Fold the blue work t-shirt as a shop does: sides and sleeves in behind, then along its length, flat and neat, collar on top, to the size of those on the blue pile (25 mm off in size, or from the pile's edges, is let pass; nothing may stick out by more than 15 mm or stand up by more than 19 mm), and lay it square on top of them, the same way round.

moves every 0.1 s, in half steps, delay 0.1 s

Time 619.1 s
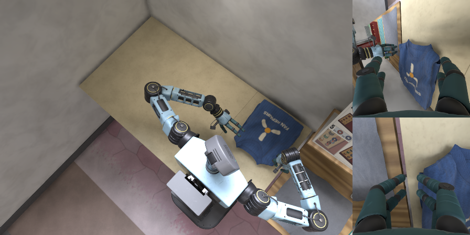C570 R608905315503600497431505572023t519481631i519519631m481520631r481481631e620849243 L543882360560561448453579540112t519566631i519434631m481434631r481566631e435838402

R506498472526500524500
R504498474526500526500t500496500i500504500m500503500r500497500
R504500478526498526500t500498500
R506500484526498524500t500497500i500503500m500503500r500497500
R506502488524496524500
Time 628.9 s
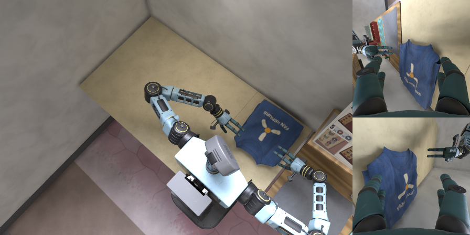C570 R602884322436549559463413533112t519434631i519566631m481566631r481433631e612835222 L543882360560561448453579540112t519566631i519434631m481434631r481566631e435839402

R504502464492496492500
R504502464492498490500
R504502466492498490500
R502502466490498490500
R502504466490496490500
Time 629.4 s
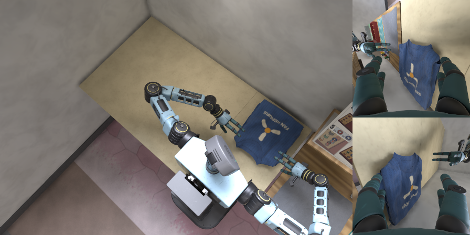C570 R603885315438556555458417537112t519434631i519566631m481566631r481433631e610830218 L543882360560562448453579540112t519566631i519434631m481434631r481566631e435839402

R502506468490498488500
R502506470490498488500
R500504478
hold
hold
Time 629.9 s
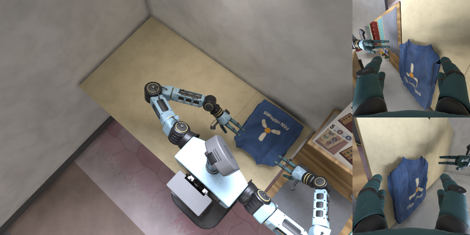C570 R604886310442564550452423542112t519434631i519566631m481566631r481433631e607826216 L543882360560562448453579540112t519566631i519434631m481434631r481566631e435839402

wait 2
R500504502500500498500t500504501i500494502m500494502r500506502
R502512506498500496500t500513504i500480505m500480505r500520505
R502518508t500505500i500495500m500495500r500505500
R502520508496502496500
R502520508496502496500t500498498i500504497m500504497
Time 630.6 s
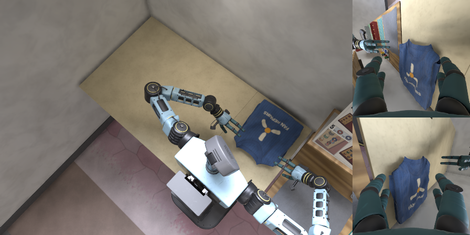C570 R604888310442565549450424542097t519442634i519555634m481555634r481445635e608827216 L543882360560562448453579540112t519566631i519434631m481434631r481566631e435839402

R502518508496502494500t500501499i500500498m500501498r500499498
R502520508496502494500t500503499i500498499m500498499
R502520508496502494500t500503499i500496499m500497499r500508499
R500520508496502496500t500504500i500496500m500496500r500503500
R500520510496502496500t500505500i500495500m500495500r500508500
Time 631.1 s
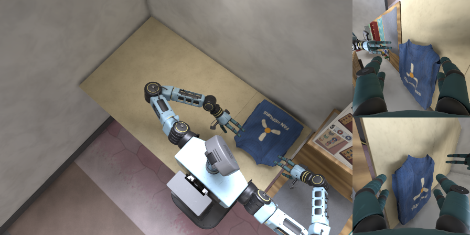C570 R605892312445568548449427545098t519443631i519557631m481557631r481442632e609829218 L543882360560562448453579540112t519566631i519434631m481434631r481566631e435839402

R500520510496502496500t500505500i500495500m500495500r500504500
R502520510496502494500t500505500i500495500m500495500
R502520510496502494500t500505500i500495500m500495500r500503500
R502520508496500494500t500505500i500495500m500495500r500504500
R500520508496502496500t500505500i500495500m500495500
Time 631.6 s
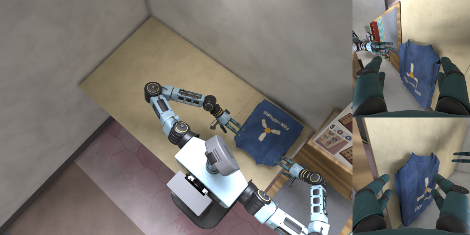C570 R606896314448571547447430547085t519450631i519550631m481551631r481449631e611832220 L543882360560562448453579540112t519566631i519434631m481434631r481566631e435839402

R500520508496502494500t500505500i500495500m500495500r500509500
R502520510496502494500t500505500i500495500m500495500r500504500
R504520512494500494500t500505500i500495500m500495500r500509500
R506520514492500492500t500505500i500495500m500495500r500504500
R506518516492500490500t500505500i500495500m500495500
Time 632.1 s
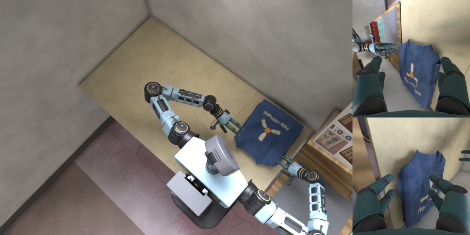C570 R606900316450574545445433550070t519457631i519543631m481544631r481456632e612835222 L543882360560562448453579540112t519566631i519434631m481434631r481566631e435839402

R506518518492500490500t500505500i500495500m500495500r500504500
R508516518492502488500t500505500i500495500m500495500r500504500
R508518518492500488500t500504500i500495500m500495500
R508518518490500488500t500505500i500495500m500495500r500504500
R508518518490500490500i500495500m500495500r500504500
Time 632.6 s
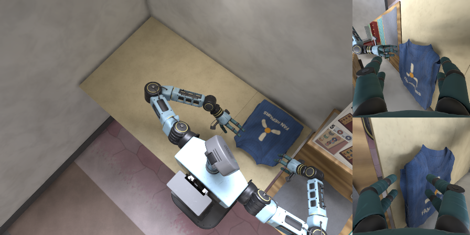C570 R608904319455580541441440554057t519464631i519537631m481538631r481462632e614840226 L543882360560562448453579540112t519566631i519434631m481434631r481566631e435839402

R508518518490500490500t500505500i500495500m500495500r500505500
R506518518492500490500t500503500i500496500m500495500r500505500
R506520516492500490500t500503500i500496500m500496500r500505500e510516526
R504522512492500490500t500507499i500490498m500490498r500511498e508512520
R502522508492500490500t500513497i500481495m500481495r500519495e508510520
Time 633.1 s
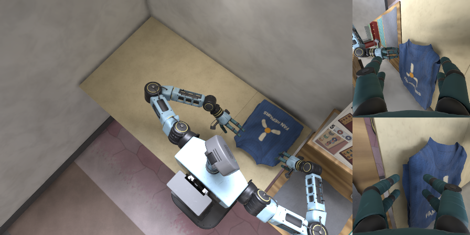C570 R610908323461585535437447557045t519470631i519531631m481531631r481468632e616844230 L543882360560562448453579540112t519566631i519434631m481434631r481566631e435839402

R500524506492500490500t500499500i500499500m500499500r500501500
R500524504492500490500t500496501r500496501
R500524504492502492500r500492502
R500522504494500492500
R500520504494500492500
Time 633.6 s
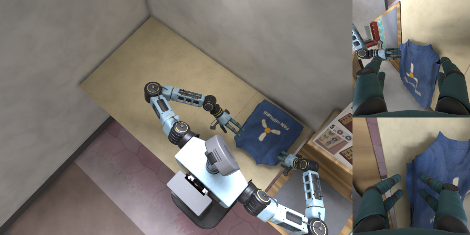C570 R611913324466589531434454560038t519472631i519526631m481526631r481473631e617847234 L543882360560562448453579540112t519566631i519434631m481434631r481566631e435839402

R500518504494500492500
R500516502
R500516500496500494500i500501500
R500512500
hold
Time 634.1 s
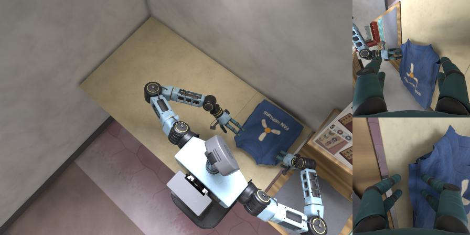C570 R611917325470591527432459561041t519472631i519528631m481529631r481472631e617848236 L543882360560562448453579540112t519566631i519434631m481434631r481566631e435839402

hold
Ri500499501
hold
Rm500498501
Ri500499500
hold
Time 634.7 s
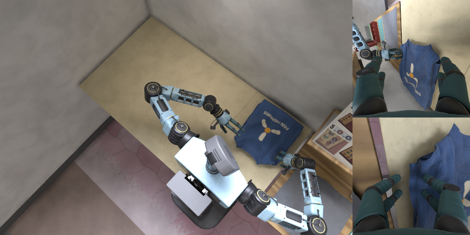C570 R611918325471592527432460561042t519472631i519529631m481529631r481472631e618849237 L543882360560561448453579540112t519566631i519434631m481434631r481566631e435839402

Ri500499500m500498500
Ri500499500
hold
hold
hold
Ri500499500m500498499
hold
hold
hold
Rm500499500
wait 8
Rm500500501
hold
hold
Rm500499500
hold
hold
hold
hold
Rt500501500i500498500m500498500r500501500
R498502500502502502500t500503499i500496499m500495499r500504499
R496502500504502506500t500508498i500487497m500487497r500512497
R496504502506500508500t500505499i500492498m500492498r500507498
R496504502508500510500t500513497i500480494m500480494r500519494
R496504502510500510500t500502500i500497500m500496499r500503500
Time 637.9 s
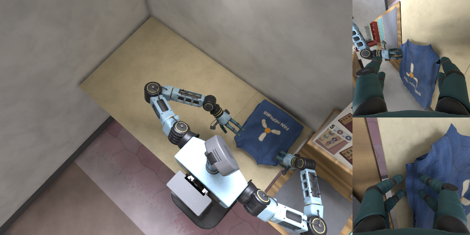C570 R611918325469591529433458561028t519477630i519521630m481522630r481480629e617849236 L543882360560561448453579540112t519566631i519434631m481434631r481566631e435839402

R496504500510500510500t500508498i500487497m500486496r500512497
R496504500510500510500t500498501i500502502m500501501r500497502
R496502500510500510500t500504500i500494499m500493499r500505500
R496502502510500510500t500508498i500488496m500487496r500510497
R496502502508500510500t500510497i500485495m500484495r500514495
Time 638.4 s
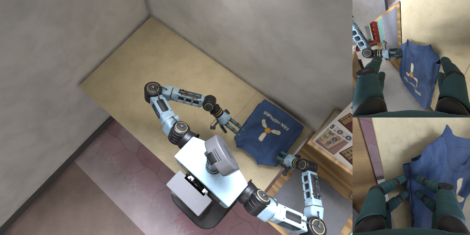C570 R610918326463586534436449558016t519483629i519515629m481515629r481487628e617849235 L543882360560561448453579540112t519566631i519434631m481434631r481566631e435839402

R496502502506500508500t500511496i500484493m500483493r500515493
Rt500505499i500492498m500490497r500509497
R494500502500500502500t500503500i500497500m500494499r500505499
R494498502498500498500i500496499m500493498r500506498
R494498502496500496500t500507498i500491497m500488496r500511496
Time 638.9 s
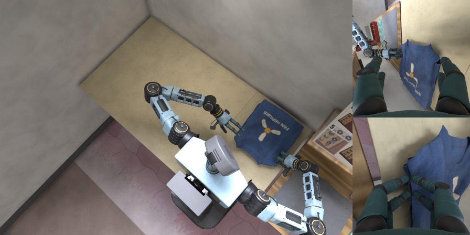C570 R610918327459583538439444556002t519489629i519507627m481509628r481492628e616849235 L543882360560561448453579540112t519566631i519434631m481434631r481566631e435839402

R494498502494500494500t500508497i500489495m500487494r500513494
R494496502492500492500t500511495i500485492m500482491r500518491
R494496502490500488500t500514493i500481490m500479488r500521488
R492496502486500484500t500520489i500473482m500470481r500530480
R492494502482500480500t500524486i500469477m500466475r500534475
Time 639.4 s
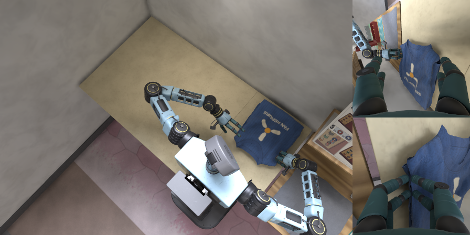C570 R609917327462586534436449558001t519489629i519506627m481509628r481492629e617849235 L543882360560562448453579540112t519566631i519434631m481434631r481566631e435839402

R492494504478500478500t500526484i500467474m500464472r500536471
R492494506478500476500i500466473m500463471r500537470
R492494506476500474500
R492494504476500474500t500526483
R492494504476500474500
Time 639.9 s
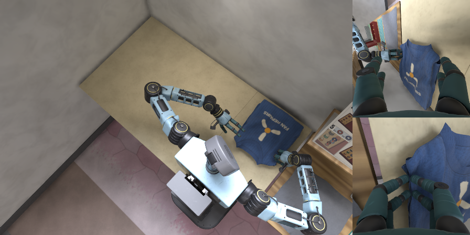C570 R608916328475594522430466563000t518489629i519506627m481508628r481492629e618850240 L543882360560562448453579540112t519566631i519434631m481434631r481566631e435839402

R494494504478500474500
R494496504478500474500
R494496504478500476500
R494498504478500476500
R494498502478500476500t500527483
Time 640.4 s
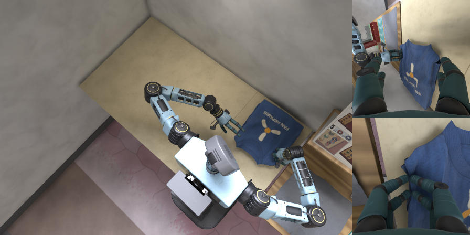C570 R608915328491599508426488567000t518489629i519505627m481508628r481492629e620853248 L543882360560562448453579540112t519566631i519434631m481434631r481566631e435839402

R494498502480500476500
R494498502480500476500
R494498502478500476500
R494498502478500476500
R494498502478500476500
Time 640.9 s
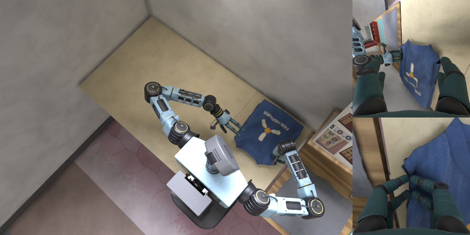C570 R607915329507600494426509567000t518489629i519505627m481507628r481491629e621855258 L543882360560562448453579540112t519566631i519434631m481434631r481566631e435839402

R494498502480500478500
R496500502484500484500
Ri500468474r500538469e498498526
R498500498496500494500
hold
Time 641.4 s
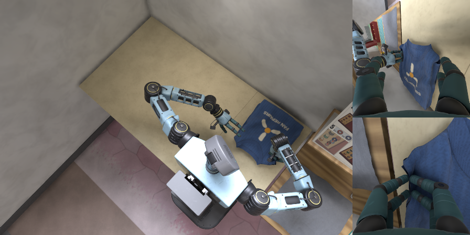C570 R607914329519596482429526565000t518489629i519505626m481507628r481491629e620856266 L543882360560561448453579540112t519566631i519434631m481434631r481566631e435839402

hold
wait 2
R500500498
R502500496t500526484i500469476m500466473r500537471
R502498494t500524486i500472480m500468477r500534475
R504498494t500523487i500473481m500470478r500533476
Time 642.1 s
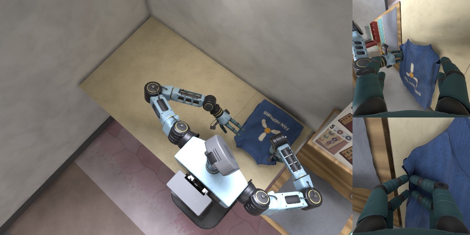C570 R607914329521596482429528565000t518489629i519505626m481507628r481491629e620856267 L543882360560561448453579540112t519566631i519434631m481434631r481566631e435838402

R504498494t500517491i500480488m500477486r500526484
R504496494t500505498i500497499m500494497r500508496
R504496494t500496501i500510504m500508502r500494501
R504494494t500493502i500514505m500511503r500490502
R502490494t500492502i500516505m500512504r500489502
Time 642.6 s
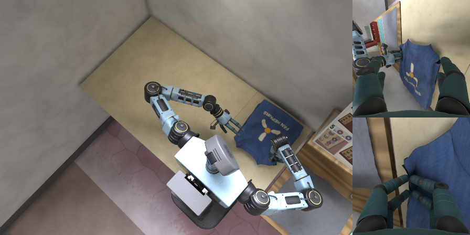C570 R608913328520596482429527565002t518488629i519506627m481508628r481491629e620855266 L543882360560561448453579540112t519566631i519434631m481434631r481566631e435838402

R500484494500502500500i500515503m500513503
R498480496i500512502m500510502r500497500
R496478496i500510501m500510501r500498500
R496476496500502500500t500499500
R496476494t500498500i500506500m500506500r500498500
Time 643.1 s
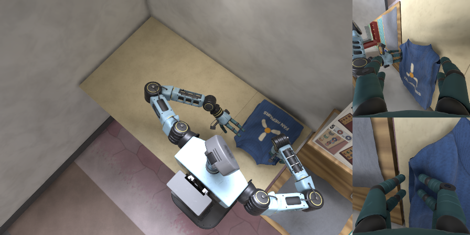C570 R608911327520596482429527565027t518481631i519523632m481522632r481481631e621854265 L543882360560561448453579540112t519566631i519434631m481434631r481566631e435838402

R496476490500502502500i500503500m500499500
R496478486502504504500t500498499i500498499m500497499r500498500
R498478478506504506500t500499500i500495499m500496499
R498480470508506508500t500498500i500496499m500498499r500498500
R498482464510506510500
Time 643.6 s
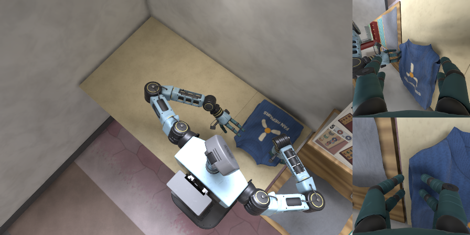C570 R607906326518597482430526567032t518478631i519526631m481524631r481478631e621853263 L543882360560561448453579540112t519566631i519434631m481434631r481566631e435838402

R498484462510506510500t500498500m500501500r500498500
R498484462510506510500
R498484462510504512500t500498500i500501500m500502500r500498500
R502490464514504514500r500498500
R504496466518502520500t500498500i500502500m500502500r500497500
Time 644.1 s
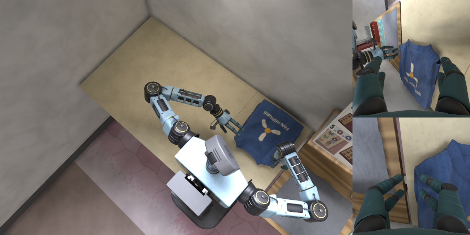C570 R607903319512599489431516571032t518476631i519524631m481524631r481476631e622849252 L543882360560561448453579540112t519566631i519434631m481434631r481566631e435838402

R508500468522502522500r500498500
R508502468524500524500t500498500i500503500m500502500r500498500
R510502470524500524500i500502500
R508502472524500524500t500498500i500502500m500502500r500498500
R508504474524498524500
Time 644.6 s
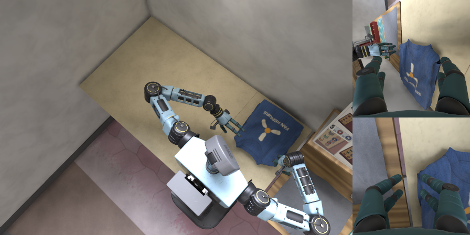C570 R608903313497600502431496572038t518473631i519527631m481526631r481473631e619843236 L543882360560561448453579540112t519566631i519434631m481434631r481566631e435838402

R508504478526498524500t500498500i500502500m500502500r500498500
R508506484526498524500
R506506488526498524500m500502500
R506506490526496524500t500499500i500501500r500499500
R506506492526496526500t500499500i500501500r500498500
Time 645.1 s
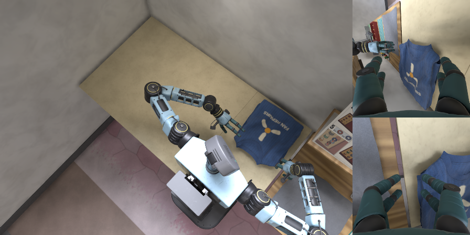C570 R609904310481596519433473569042t518471631i519529631m481528631r481472631e614836224 L543882360560561448453579540112t519566631i519434631m481434631r481566631e435838402

R504508492526496526500i500501500m500501500
R504508492526496526500t500499500i500502500m500501500
R504508492526496526500t500499500
R504508494526496526500t500498500m500502500r500499500
R504508494526496526500
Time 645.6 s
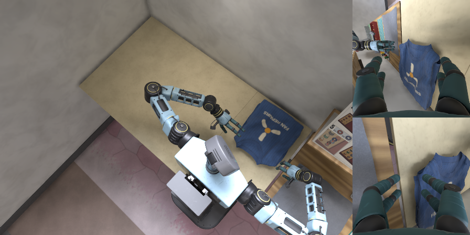C570 R610906308463587534438450560044t518470631i519530631m481530631r481470631e611832220 L543882360560561448453579540112t519566631i519434631m481434631r481566631e435838402

R502508496524496524500r500499500
R502506496518498518500
hold
hold
hold
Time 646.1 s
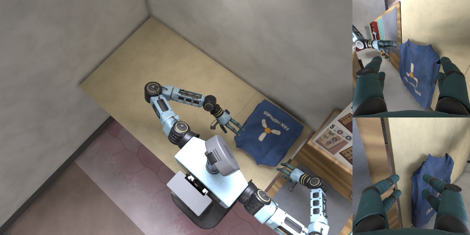C570 R610907308451575545445433550046t518469631i519531631m481531631r481469631e610833220 L543882360560562448453579540112t519566631i519434631m481434631r481566631e435838402

hold
hold
R494490500498500498500t500498500i500503500m500503500r500497500
R492482502496500494500t500495500i500506500m500505500r500495500
R488474502494500492500r500495500
R488472502494498492500t500495500i500506500m500505500r500494500
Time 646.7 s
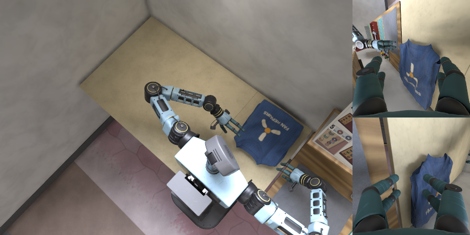C570 R610906308451575545445434551050t518467631i519532631m481533631r481467631e610832219 L543882360560562448453579540112t519566631i519434631m481434631r481566631e435838402

R486472504494498492500t500496500m500504500
R486472504494498494500t500495500i500505500m500506500r500494500
R488472504494500492500i500504500
R486472504494500492500t500495500i500506500m500506500r500494500
R486474504494498492500r500496500
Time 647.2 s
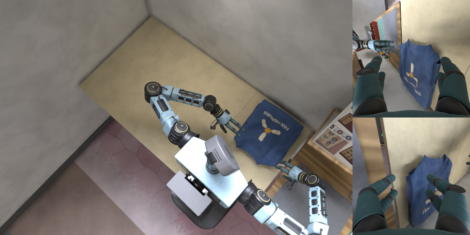C570 R608901309455579541441439553064t518460631i519539631m481540631r481460631e609830218 L543882360560562448453579540112t519566631i519434631m481434631r481566631e435838402

R486474506494498494500t500495500i500506500m500505500r500495500
R486474506494498494500i500504500
R484474506494500492500t500495500i500505500m500505500r500495500
R484474504494500492500m500504500r500496500
R484474504494500492500t500495500i500505500m500506500r500494500
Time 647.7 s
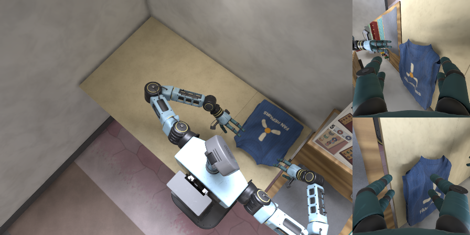C570 R605896310459583537438444555076t518454631i519546631m481545631r481455631e609829218 L543882360560562448453579540112t519566631i519434631m481434631r481566631e435838402

R484474506492498494500i500504500
R484474506492498492500t500495500i500506500m500506500r500494500
R484474508m500504500r500496500
R482476506494500492500t500495500i500506500m500505500r500495500
R480476506494500492500i500504500
